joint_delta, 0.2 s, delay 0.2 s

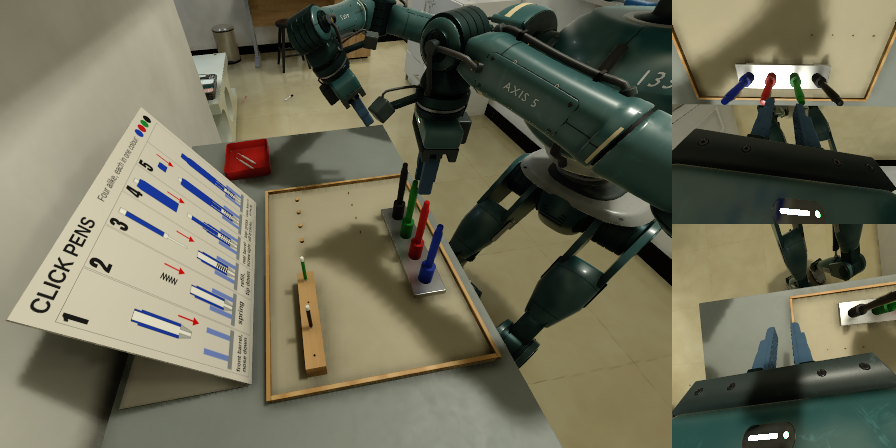R joints 110 62 -101 97 -53 115 -122, 355 -312 180, -51 15 -85, 28 96 0, 20. L joints 99 2 -78 84 97 -102 -130, 407 -71 182, 0 0 -100, -57 -83 0, 27. Torso joints 257. Base. Camera 737 210 503, -34 -61 -72, -85 52 -3

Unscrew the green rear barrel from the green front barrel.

L501459502474496500470500
